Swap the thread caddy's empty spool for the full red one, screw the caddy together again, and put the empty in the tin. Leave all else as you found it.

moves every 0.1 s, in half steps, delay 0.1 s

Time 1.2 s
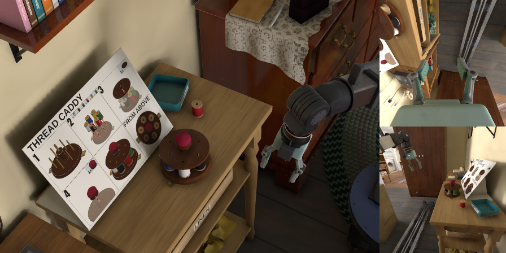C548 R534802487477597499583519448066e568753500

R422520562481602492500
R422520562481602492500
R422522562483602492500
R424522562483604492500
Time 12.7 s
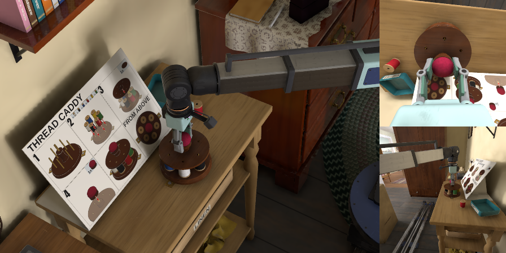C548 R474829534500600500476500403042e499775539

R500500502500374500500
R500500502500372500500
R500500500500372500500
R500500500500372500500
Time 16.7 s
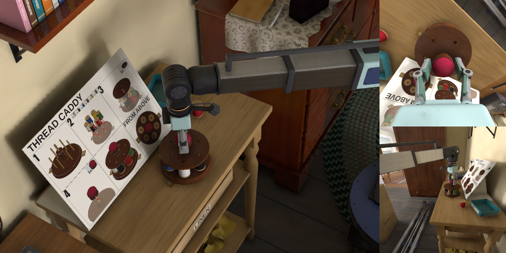C548 R474829534500600500497500400053e499775539

R500500500500636500500
R500500500500634500500
R500500500500634500500
R500500500500634500500
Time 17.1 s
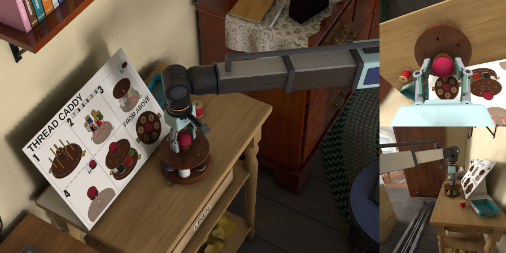C548 R474829534500600500424500435053e499774539

R500500500500636500500
R500500500500636502500
R500500500500634502500
R500500500500626500460
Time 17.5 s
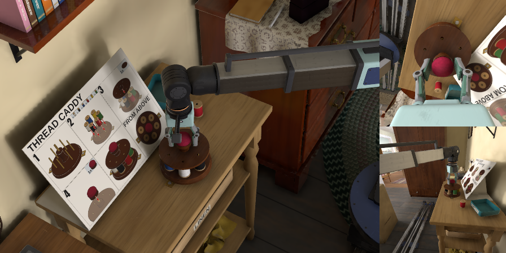C548 R474829534500600500403500523053e499775539

R500500500500582500460
R500500500500532500460
R500500500500490500460
R500500500500466500490
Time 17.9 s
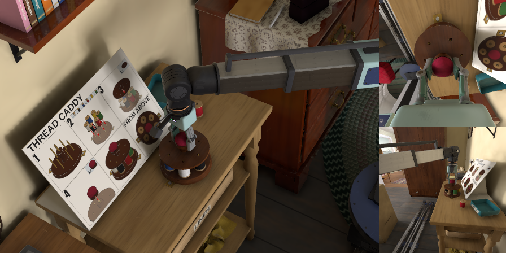C548 R474829534500600500422500563043e499774539

R500500500500434500490
R500500500500402500490
R500500500500382500500
R500500500500374500500
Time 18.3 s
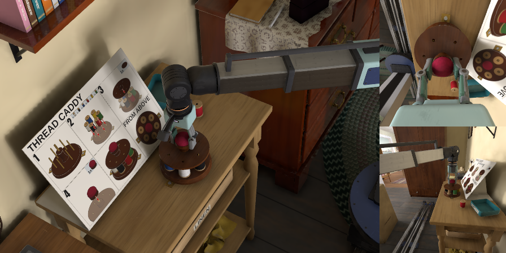C548 R474829534500600500406500533043e499774539

R500500500500372500500
R500500500500372500500
R500500500500372500500
R500500500500374500500
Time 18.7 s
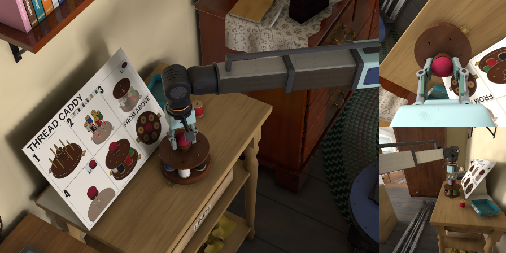C548 R474829534500600500410500457043e499774539

R500500500500374500500
R500500500500372500500
R502500500500372500500
R502500500500372500500
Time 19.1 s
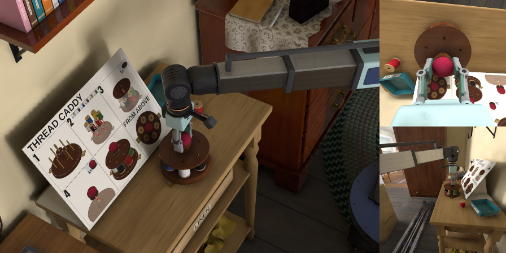C548 R474829534500600500476500403043e499774539

R502500500500372500500
R502500500500372500500
R502500500500372500500
R502500502500374500500
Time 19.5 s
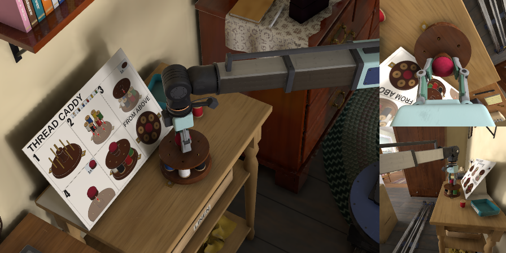C548 R474829534500600500552500415043e499774539

R502500502500374500500
R502500502500374500500
R500500502500372500500
R500500502500372500500
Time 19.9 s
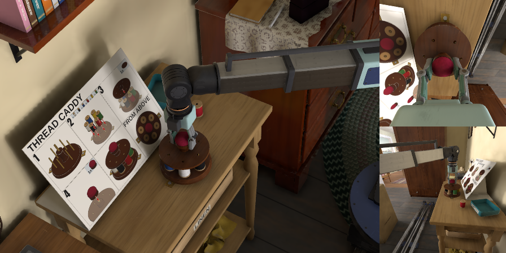C548 R474829534500600500597500476043e499774539

R500500502500372500500
R500500502500372500500
R500500502502372500500
R500500502502374500500
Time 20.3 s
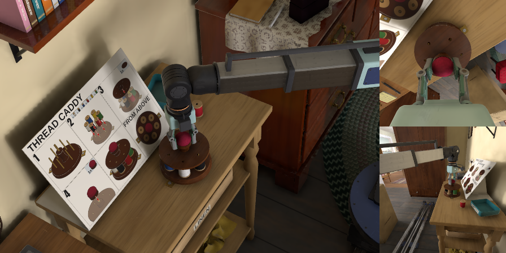C548 R474829534500600500585500552043e499774539

R500500502500374500500
R500500502500378500500
R500500502500402500500
R500500502500432500511
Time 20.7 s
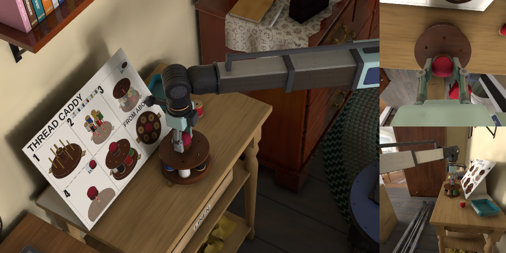C548 R474829534500600500534500594043e499774539

R500500502500464500500
hold
R500502498500496500500
hold
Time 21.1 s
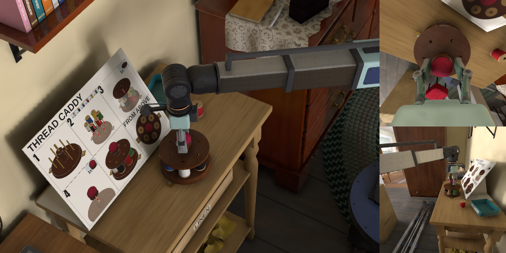C548 R474829535500600500504500600054e499774539

hold
hold
hold
R500500500500546500500
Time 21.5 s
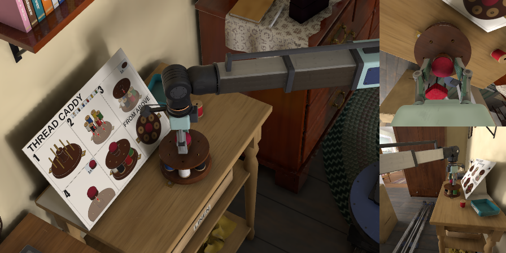C548 R474829534500600500503500600054e499774539

R500500500500592500500
R500500500500626500500
R500500500500632500500
R500500500500634500500
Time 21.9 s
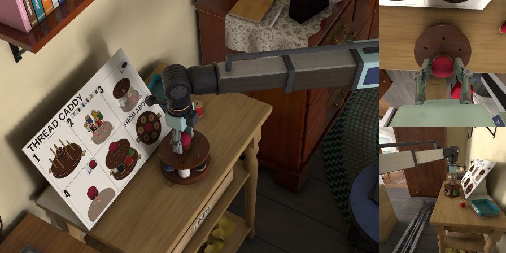C548 R474829534500600500555500584054e499774539

R500500500500634500500
R500500500500636500500
R500500500500636500500
R500500500500636500500
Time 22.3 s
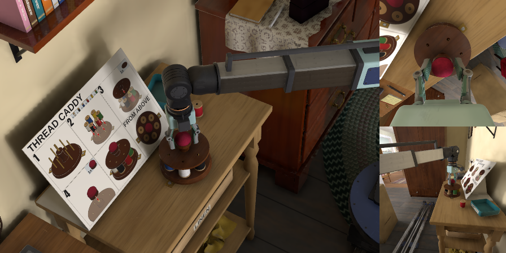C548 R474829534500600500600500506054e499774539

R500500500500634500500
R500500500500634500500
R498500500500634500500
R498500500500634500500
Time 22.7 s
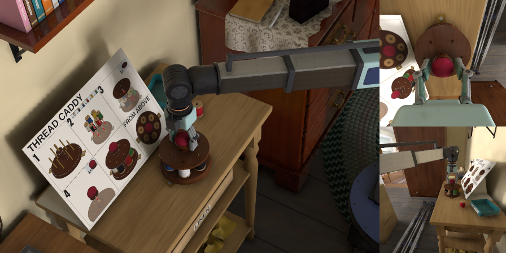C548 R474829534500600500578500438054e499774539

R500500500500634500500
R500500500500636500500
R500500500498636500500
R500500500498636500500
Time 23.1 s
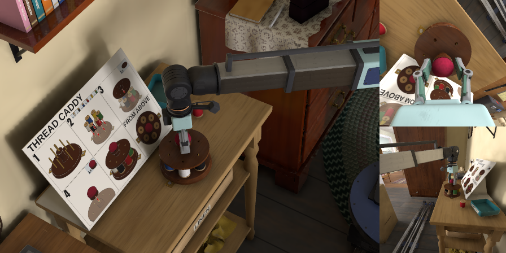C548 R474829534500600500496500400054e499774538

R500500502500634500500
R500498500500634500500
R500500500500634500500
R500500500500634500500
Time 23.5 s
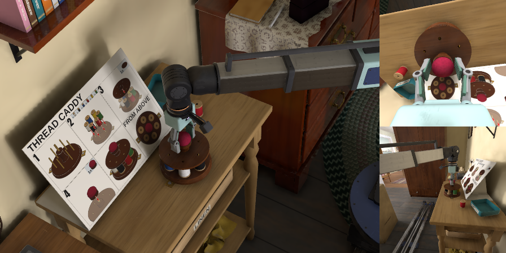C548 R474829534500600500431500428054e499774539

R500500500500634500500
R500500500500634500500
R500500500500636500500
R500500500500636500500
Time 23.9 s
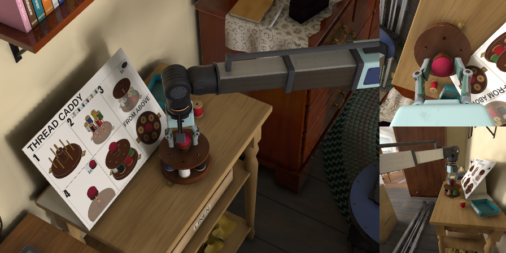C548 R474829534500600500401500513054e499774538

R500500500500626500460
R500500500500582500460
R500500500500532500460
R500500500500490500460
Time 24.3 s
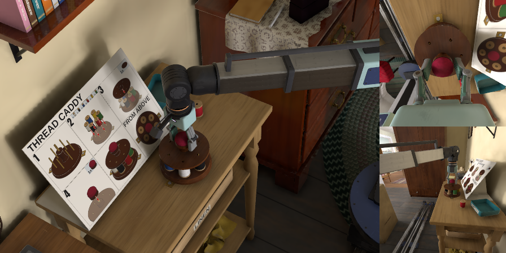C548 R474829534500600500423500564043e498774538

R500500500500466500490
R500500500500432500490
R500500500500402500490
R500500500500382500500
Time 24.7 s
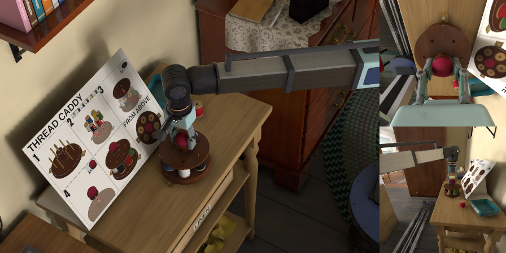C548 R474829534500600500405500533043e499774538

R500500500500376500500
R500500500500374500500
R500500500500372500500
R500500500500372500500
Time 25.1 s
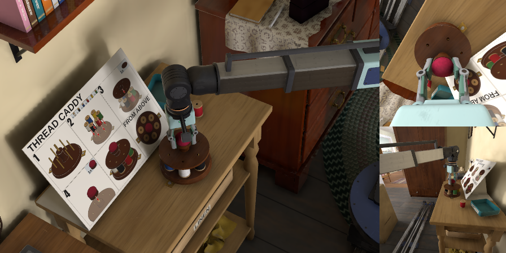C548 R474829534500600500410500457043e499774538

R500500500500372500500
R500500500500372500500
R500500500500372500500
R500500500500372500500
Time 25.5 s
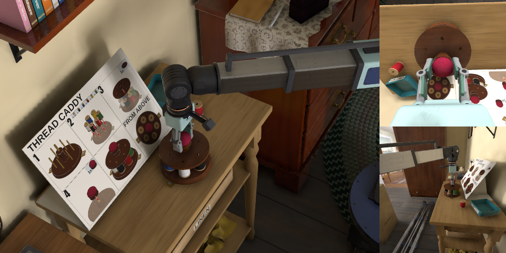C548 R474829534500600500458500409043e499774538

R500500500500374500500
R500500500500374500500
R500500500500372500500
R500500500500372498500
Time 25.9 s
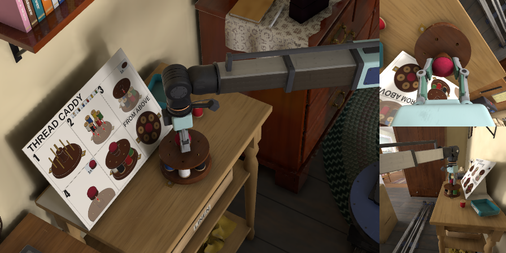C548 R474829534500600500543500410043e499774539

R500500500500372498500
R500500500500372500500
R500500500500372500500
R500500502500374500500
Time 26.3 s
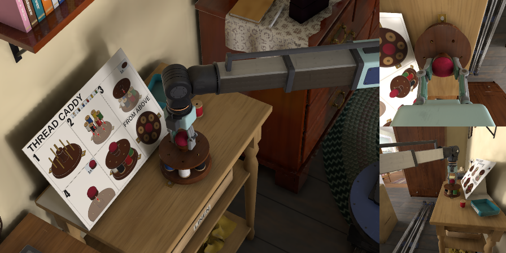C548 R474829534500600500591500458043e499774539

R500500502500374500500
R500500500500372500500
R500500500500372500500
R500500500500372500500
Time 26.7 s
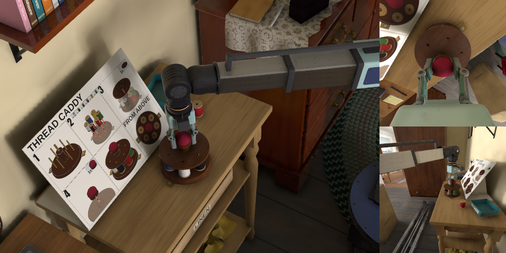C548 R474828534500600500594500534043e499774539

R500500500500372500500
R500500502500372500500
R500500502500378500500
R500500502500402500500
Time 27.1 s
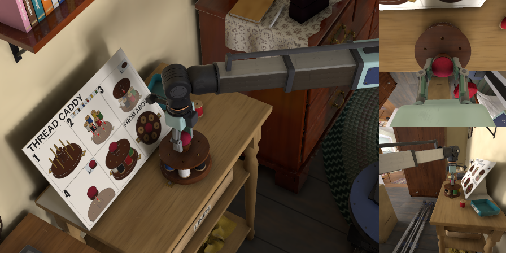C548 R474828534500600500542500591043e499774539

R500500500500432500511
R500500500500464500500
hold
hold
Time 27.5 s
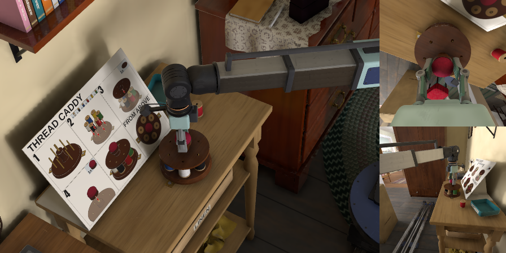C548 R474828534500600500504500600052e499774539

hold
hold
R500500500500546500500
R500500500500592500500
R500500500500626500500
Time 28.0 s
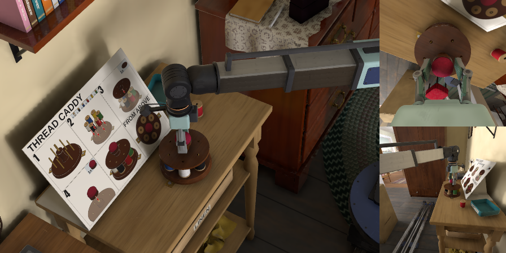C548 R474828534500600500518500598054e499774539

R500500500500634500500
R500500500500634500500
R500500500500634500500
R500500500500634500500
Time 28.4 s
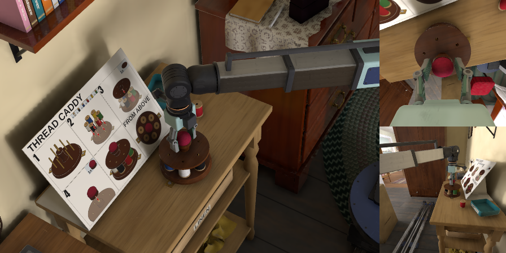C548 R474828534500600500584500555054e499774539

R500500500500636500500
R500500500500636500500
R500500500500634500500
R500500500500634498500
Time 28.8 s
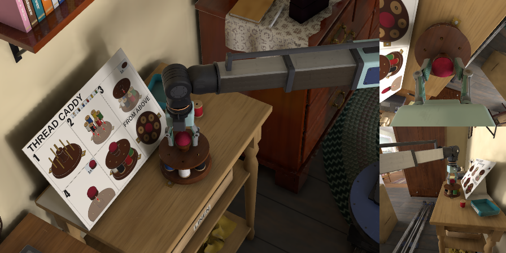C548 R474828534500600500599500485054e499774539

R500500500500634498500
R500500500500634500500
R500500500500634500500
R500500500500636500500
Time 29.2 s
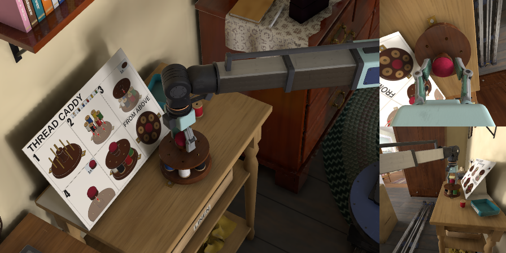C548 R474828534500600500556500417054e499774539

R500500500500636500500
R500500500500636500500
R500500500500634500500
R500500500500634500500
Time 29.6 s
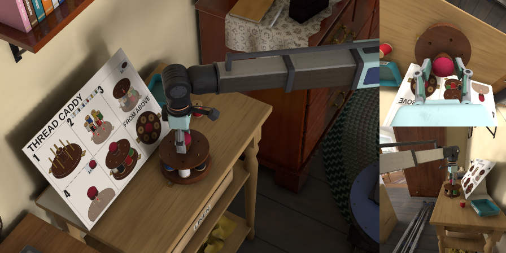C548 R474828534500600500476500403054e499774539

R500500500500634500500
R500500500500634500500
R500500500500634500500
R500500500500636500500
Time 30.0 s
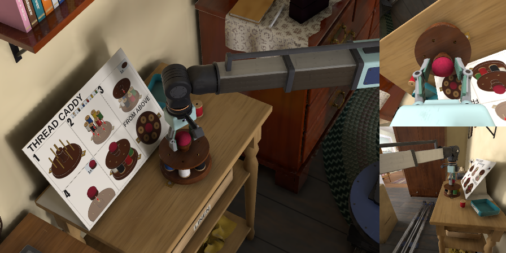C548 R474828534500600500412500452054e499774539

R500500500500636500500
R500500500500634500500
R500500500500626500460
R500500500500582500460
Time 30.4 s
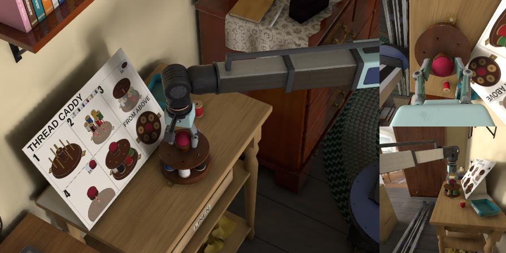C548 R474828534500600500409500542054e499774539

R500500500500532500460
R500500500500490500460
R500500500500466500490
R500500500500432500490
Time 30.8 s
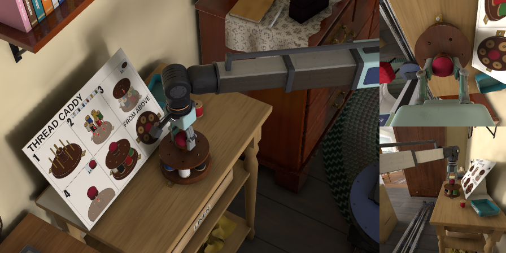C548 R474828534500600500420500560043e499774539

R500500500500400500490
R500500500500378500500
R500500500500372500500
R500500500500370500500
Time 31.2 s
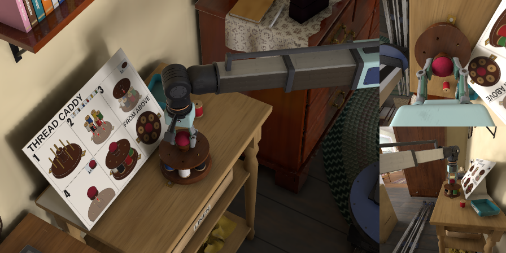C548 R474828534500600500400500503043e499774539

R500500500500370500500
R500500500500370500500
R500500500500370500500
R500500500500368500500
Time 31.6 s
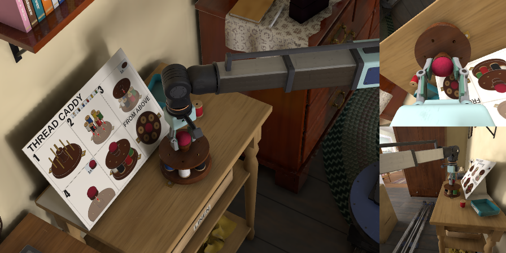C548 R474828534500600500428500431043e499774539

R500500500500368500500
R500500500500368500500
R500500500500370500500
R500500500500370500500
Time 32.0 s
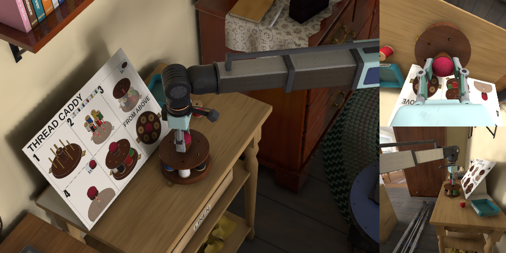C548 R474828534500600500491500400043e499774538

R500500500500370500500
R500500500500370500500
R500500502500370500500
R500500502500370500500
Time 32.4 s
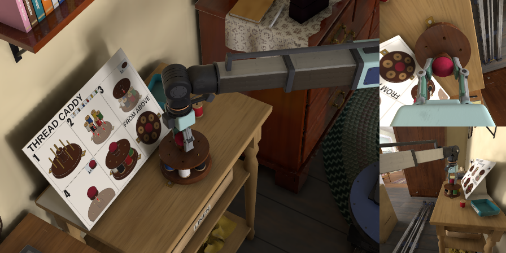C548 R474828534500600500572500431043e499774539

R500500502500368500500
R500500502500368500500
R500500502500368500500
R500500502500370500500
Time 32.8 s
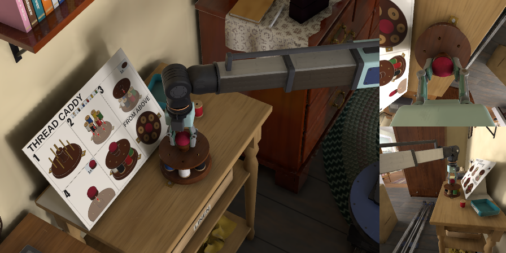C548 R474828534500600500600500505043e499774539

R500500502500370500500
R500500502500370500500
R500500502500370500500
R500500500502370500500
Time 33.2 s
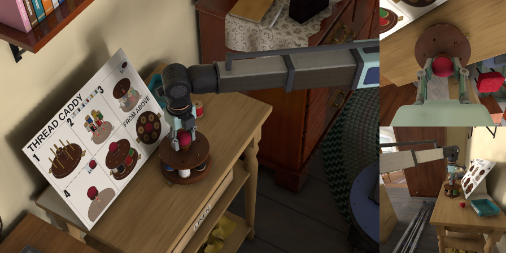C548 R474828534500600500566500575043e499774539

R500500500502376500500
R500498500500414500500
R500494500500456500500
hold
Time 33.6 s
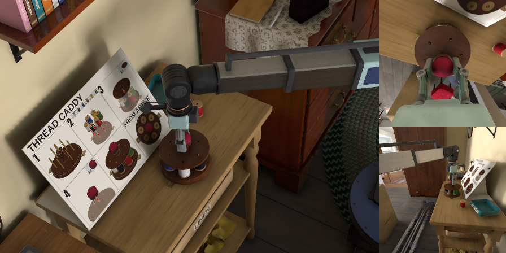C548 R474828534500600500506500600043e499774539

hold
hold
hold
R500490500
R500480502
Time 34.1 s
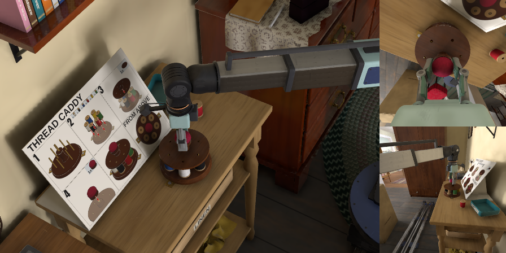C548 R474827534500600500503500600043e499773538

R505464506
R517458514500504500500
R543474532500512500500
R566500550500520500500
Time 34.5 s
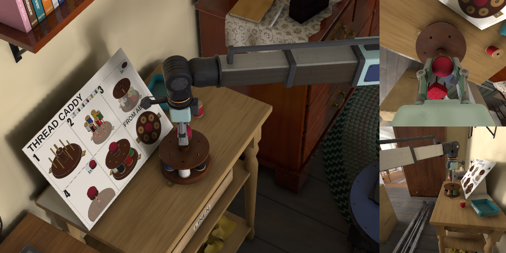C548 R476821536500600500504500600043e500769539

R585522566500526500500
R590534570500528500500
R588548570500528500500
R579564561500526498500
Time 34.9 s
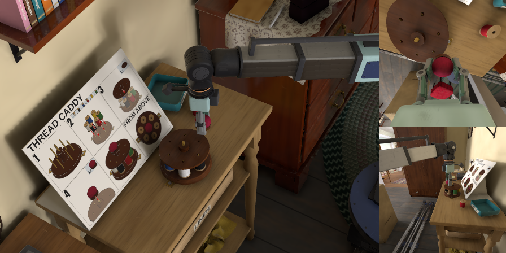C548 R490825547500600500520500598043e513771549

R562584550500520498500
R543596534
R525594518
R511580509
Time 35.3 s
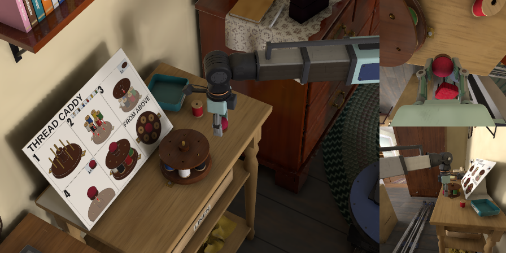C548 R501842556501600500531500595043e526786558

R502558502
R500538500
R500520500
R500510500500500500517
